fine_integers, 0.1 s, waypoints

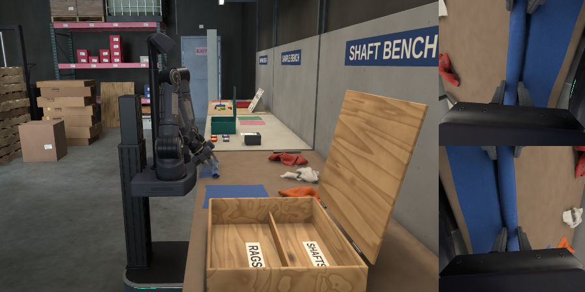R 275 -65 827, 61 -1 -79, 80 0 61, 23. L 277 77 827, 57 0 -82, -82 0 -57, 26. Base. Camera 295 -1817 1374, 1 97 -23, 100 -1 -1
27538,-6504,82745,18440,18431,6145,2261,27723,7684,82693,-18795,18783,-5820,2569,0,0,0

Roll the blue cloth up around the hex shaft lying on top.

27648,-6599,82774,18456,18390,6183,0,27809,7725,82732,-18823,18682,-5830,14,0,-19,2
